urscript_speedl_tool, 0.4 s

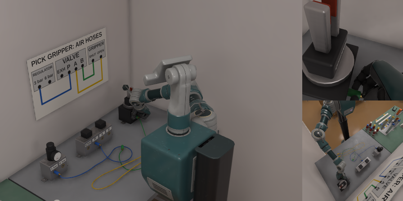R -81 1193 1882, -40 91 12, 66 19 73, 0, tips 14 38 105, 18 60 108, 7 45 63, -10 43 56, -22 42 51. Base. Camera 1224, 0 50 87, 100 0 0

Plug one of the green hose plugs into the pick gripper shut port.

speedl(in_tool([-0.033, 0.018, -0.009, 0.09, -0.05, -0.23]), a=5)
rq_move(255)
set_thumb([0.000, 0.000, 0.000])
set_index([0.000, 0.000, 0.000])
set_middle([0.000, 0.000, 0.000])
set_ring([0.000, 0.000, 0.000])
set_little([0.000, 0.000, 0.000])
set_base([0.002, 0.000, 0.012])
